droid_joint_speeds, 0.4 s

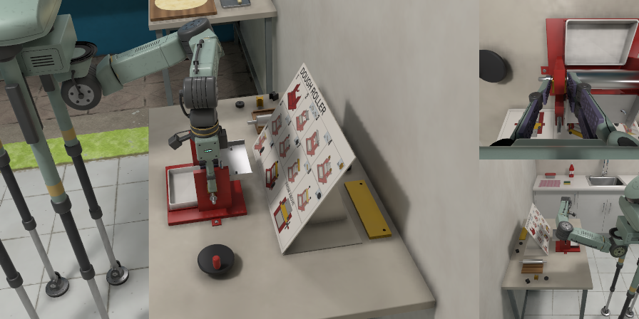R joints -3 107 82 99 -108 -95 -98, 552 -379 108, 0 0 -100, 0 100 0, 31. Torso joints 605. Base. Camera 532 -1299 889, 8 78 -62, 99 -14 -5

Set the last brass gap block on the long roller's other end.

[0.02, 0.18, -0.17, -0.18, -0.19, -0.19, 0.06, 0.74, 0.003, 0.000, 0.000, 0.000]
